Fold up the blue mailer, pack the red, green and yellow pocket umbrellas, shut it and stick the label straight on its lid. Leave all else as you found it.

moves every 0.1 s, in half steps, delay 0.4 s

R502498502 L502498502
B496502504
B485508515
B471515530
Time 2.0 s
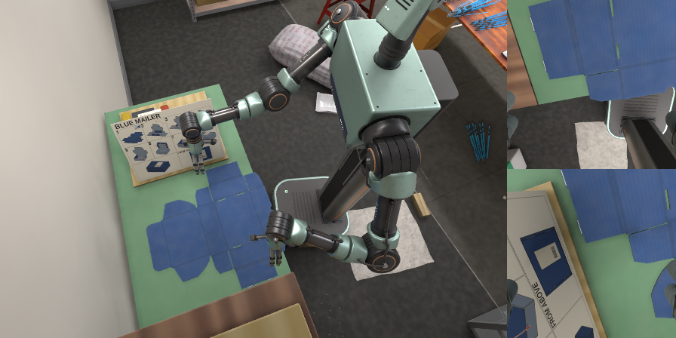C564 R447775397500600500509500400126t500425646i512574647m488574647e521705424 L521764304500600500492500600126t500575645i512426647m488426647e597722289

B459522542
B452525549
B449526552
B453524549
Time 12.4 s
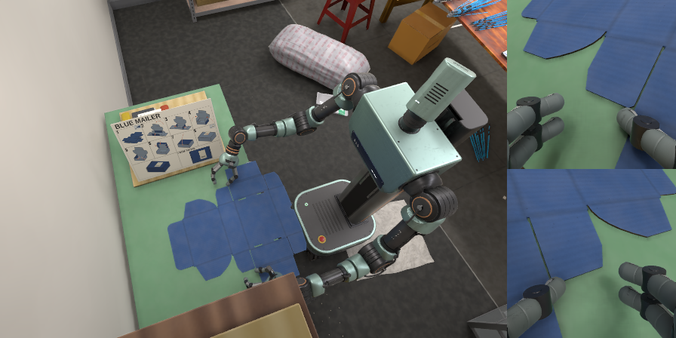C564 R468812383468569435407463507046t500468645i512532646m488532646e563779442 L504812280430566527562537569046t500531645i512468646m488468646e618780293

R561466470498492502500t500491500 L503504494t500516500
R591464456498484502500t500499500 L501502492500504500500
R613470445497478504500t500509500 L497502492500506500500
R621478440497476504500t500512500 L489504490502510500500t500509501
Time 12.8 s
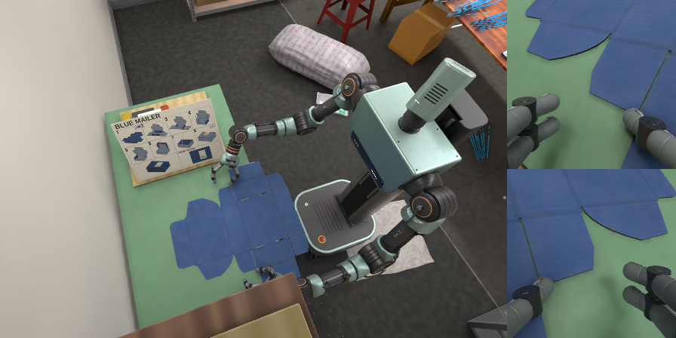C564 R469810383469569435407464506064t500455646i512536646m488536646e563779443 L503811279430566527562537569056t500537645i512464646m488464646e618780293

R621484440495474503500 L485508492504512503500t500506501
R615492441495472503500t500506500 L479510491506514503500t500502501
R607500444496474501500 L477512491506514503500t500497501
R583512457496480501500 L473512490503514505500t500493501
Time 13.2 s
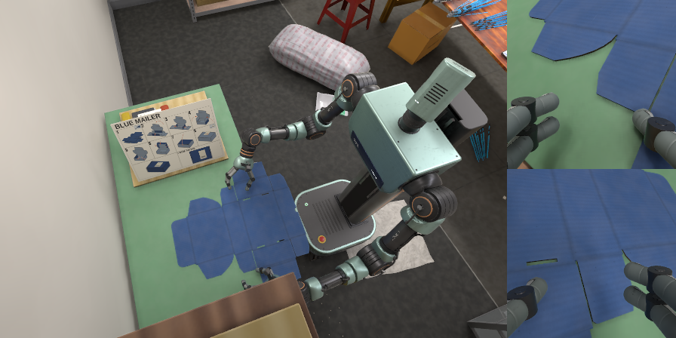C564 R490804372475568430408462495065t500454646i512536646m488536646e574784440 L502811278431566530564537568065t500546645i512464646m488464646e616779291

R557524469496486501500 L475512491503514505500t500491501
R528536486 L479512493501512504500t500490500
R511540495 L480510497501510506500t500490500
R502540500 L483508504503506505500t500492500
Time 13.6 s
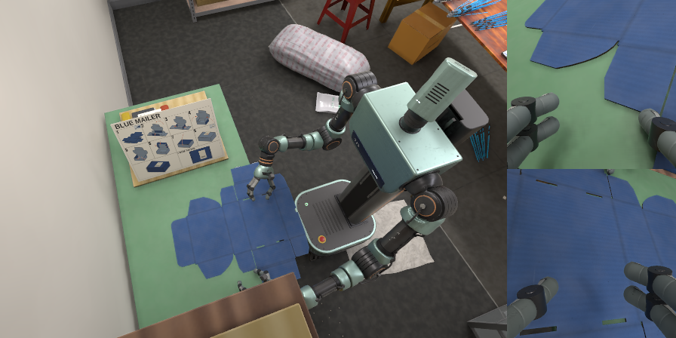C564 R514802360487565425411459480057t500462646i512536646m488536646e592788429 L498811276433562541570533563069t500550646i512464646m488464646e609774288

R500536502 L486502510506504499500t500494500
R500530502 L485488522517498492500
R500520502t500499500 L483472532530490486500t500499500
R500518502m500500501 L489456533543482478500t500501500
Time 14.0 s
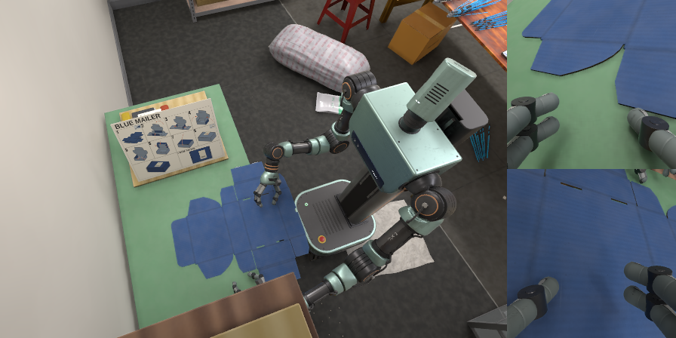C564 R519810357490564424412458477057t500463646i512536646m488536646e600788425 L493812275436559549574533558058t500539646i512464646m488464646e601768285

Rt500498500 L496450532553476469500t500502500
Rt500497500 L502462541564470458500
L509484554571468453500t500502499
L512506562569468451500
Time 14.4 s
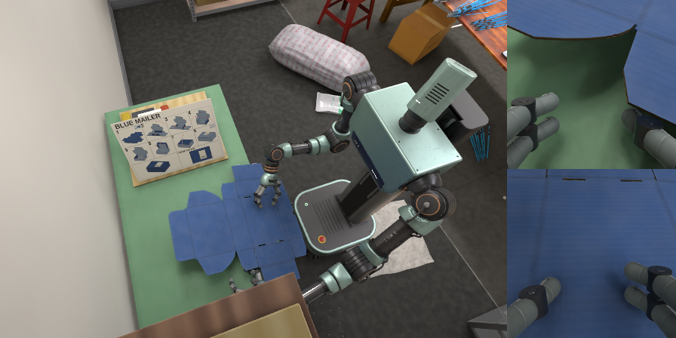C564 R520813357490563423412458477056t500464645i512536646m488537646e600788426 L491808280438555556574517565054t500535646i512464646m488464646e596765286

Rt500496501 L513520564561472454500t500502499
L509526566543480464500t500503500
R498516502504500499500m500499502 L504526561526488473500t500504501
R496516501505500493500 L495516554512494486500t500504501
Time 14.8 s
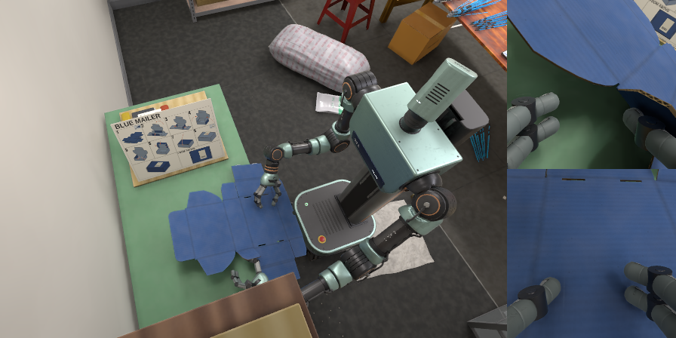C564 R520813357490563423412458477056t500464645i512536646m488537646e600788426 L492802290440545567554461575055t500536645i512464646m488464646e596766287

R494518501508498485500t500495502 L490508543503500496500t500503501
R490518499514498470500m500498501 L493504533495506505500
R488520498518498458500 L499504522488512516500
R488520498520500454500t500495501 L510504517475522535500
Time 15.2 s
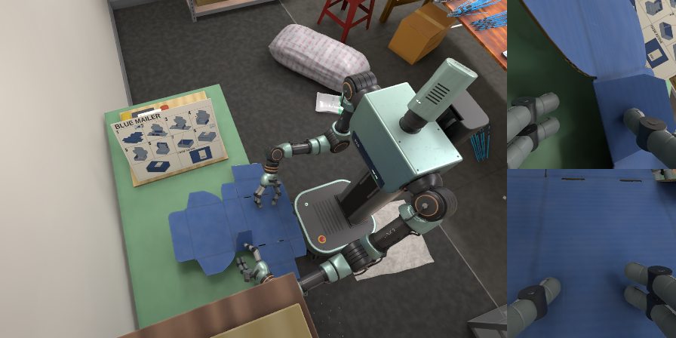C564 R520813357490564423412459478056t500464645i512536646m488537647e600788426 L494806303442540571531431565057t500538645i512464646m488464646e599772294

R490522499518500456500t500495501m500500501 L518500519465530552500i500502500m500501500
R496522501515500468500 L524496515457534561500t500494500i500509500m500504500
R503522505509500479500t500501499m500503502 L527492510455536562500t500486498i500518499m500510499
R507524505t500503499m500505503 L527494506455536560500t500478495i500525497m500516497
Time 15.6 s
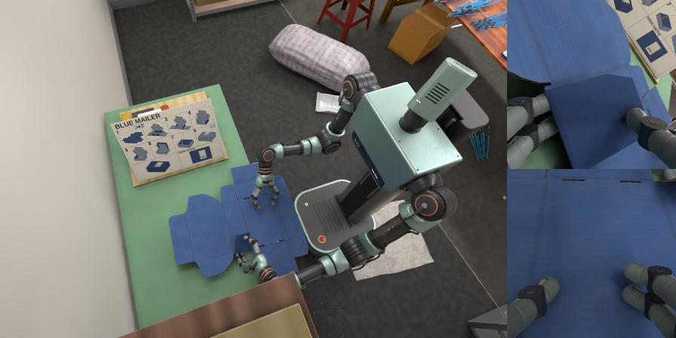C564 R518813356506569428405482474057t500462646i512536646m488535647e590787424 L494808309443540572540437567060t500540646i512459647m488465646e599773298

R507524505505500491500t500504499 L525498506460532555500t500481495i500525497m500515497
Rm500506503 L518500504470524540500t500489497i500520497m500511498
Rm500507503 L512500504481516524500t500497501i500514499m500506500
Rm500509503 L505500505490508511500t500502502i500510499m500502501
